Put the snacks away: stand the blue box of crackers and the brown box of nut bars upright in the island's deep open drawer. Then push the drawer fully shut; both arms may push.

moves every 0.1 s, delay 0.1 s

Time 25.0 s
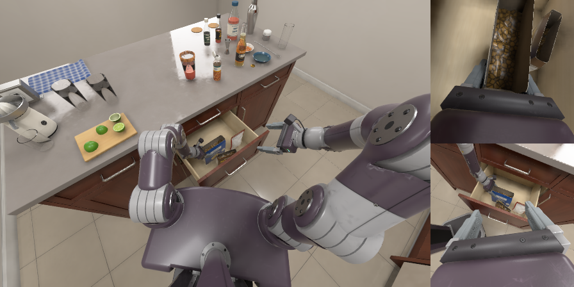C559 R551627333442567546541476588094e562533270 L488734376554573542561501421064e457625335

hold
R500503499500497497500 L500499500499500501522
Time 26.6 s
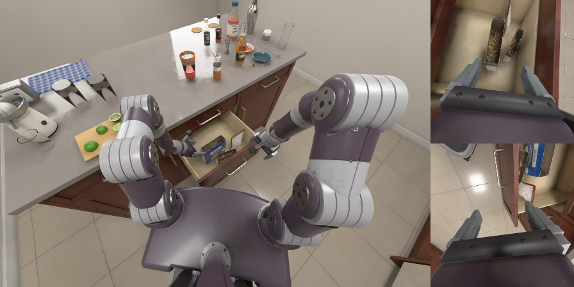C559 R556662338497597524432481571094e556542293 L477688356553575540561499421086e448579324

R502531504510473486500e494530506 L488464477501500499500e493479487
R501532504511473488500 L491473483
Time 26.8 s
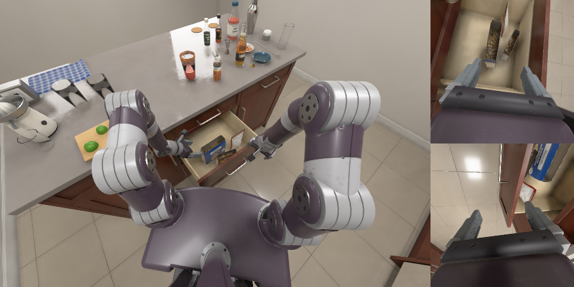C559 R556669340503595530417486555094e554547296 L474679351553574541562499421086e446570318

R499533504512472491500 L494483489
R497533503513471494500 L497492495
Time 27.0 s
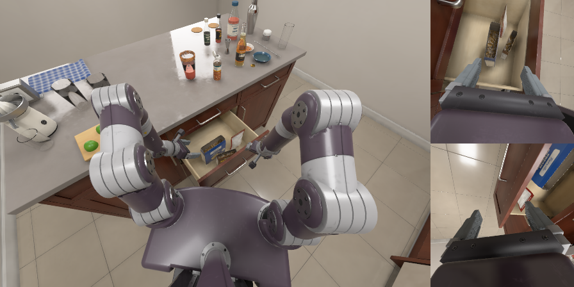C559 R556675341504592538407489535094e553553299 L472674348553574542562500421086e444564316

R494532502513471497460
R492531501514472500460 L501499499500500500500
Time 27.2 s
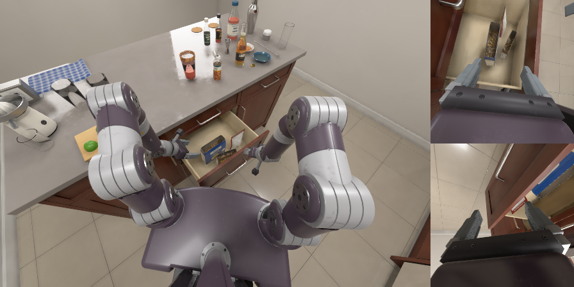C559 R555682342497588547401490513089e555560303 L471673347553574541562499421086e443562314

R491531499515472501460
R490531496517472502460e530551508 Le501502493
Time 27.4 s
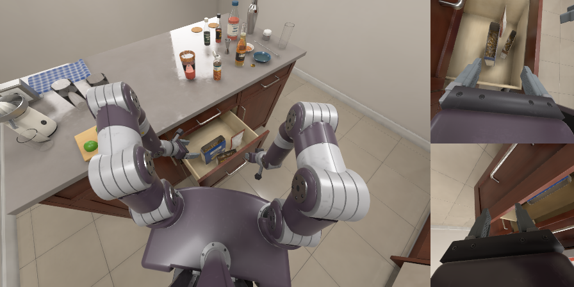C559 R553689343487583553401490492040e558569307 L471673347553574541562500421086e443562314

R489530494518473503467
R488527494518475503500
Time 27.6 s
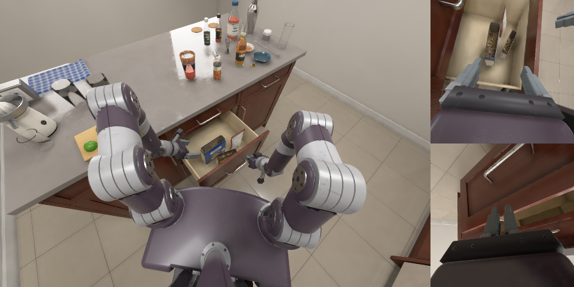C559 R550695342474576559405490470000e564579309 L471673347553574541562499421086e444562313

R488524495518477502500
R487519499515482502500
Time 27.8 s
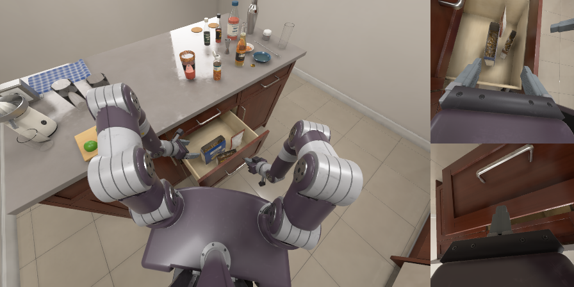C559 R547701342461567563412493453000e570590310 L471673347553574541562499421086e444562313

R487513503511487501500
R489507507507493500500
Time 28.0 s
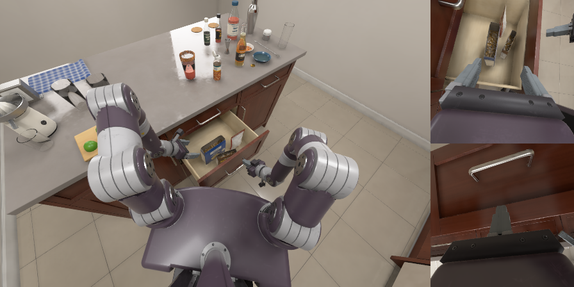C559 R544705342453560564419497442000e574600311 L471673347553574541562499421086e443562313

R492503507
R496500504501500500500
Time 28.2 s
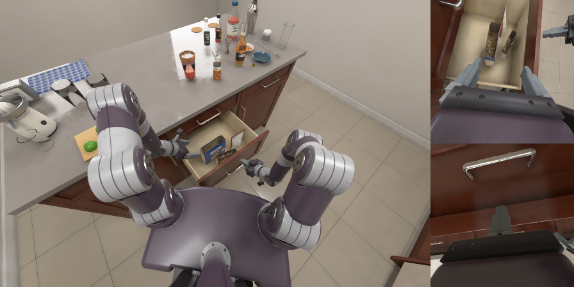C559 R542706343450558565421500439000e573603311 L471673347553574541562500421086e444562313

R499499501
L500499499
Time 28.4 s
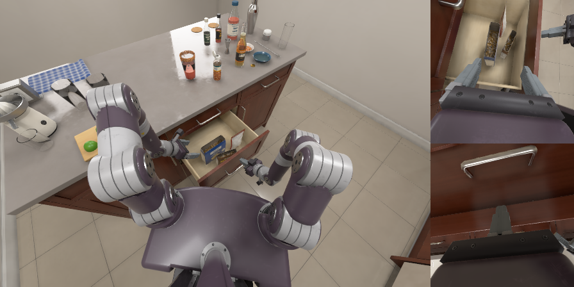C559 R541706344450557565421500439000e572604312 L471673347553574541562499421086e444562313

hold
hold
